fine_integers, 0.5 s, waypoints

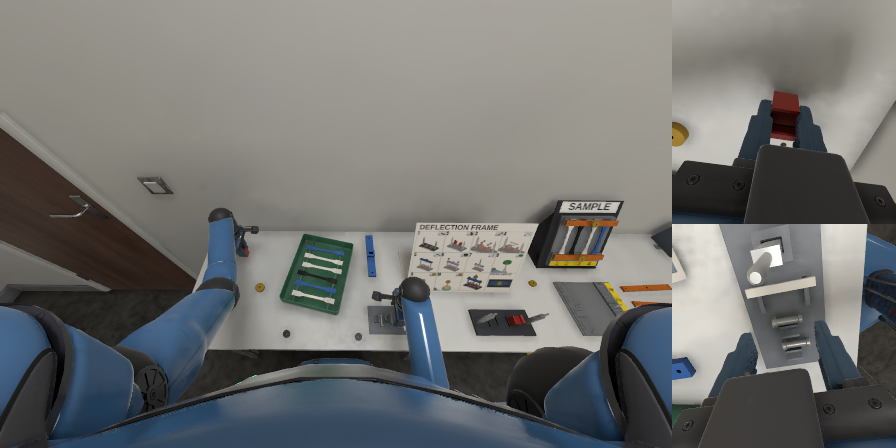R 315 -211 78, 0 -1 -100, -100 1 0, 60. L 576 393 56, 0 0 -100, 100 -1 0, 26. Base. Head 0 54. Camera 103 0 897, 59 0 -81, 0 -100 0
31517,-21107,7761,22086,-22215,95,5956,57563,39342,5628,22254,22121,-25,2557,0,0,0,9,9419

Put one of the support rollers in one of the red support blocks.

31550,-20006,5745,22133,-22285,21,5956,57569,39319,5650,22246,22119,-16,0,1,7,5,11,9420
